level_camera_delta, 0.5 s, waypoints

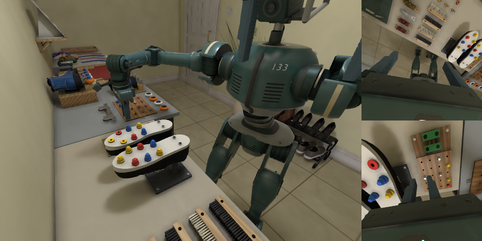R -224 360 637, 1 100 -1, -53 1 85, 26. L 136 46 225, 0 100 0, -74 0 68, 110. Base. Camera 527, 0 52 86, 100 -1 0

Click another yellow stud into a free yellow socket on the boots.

R465607601500500500500 L500500500
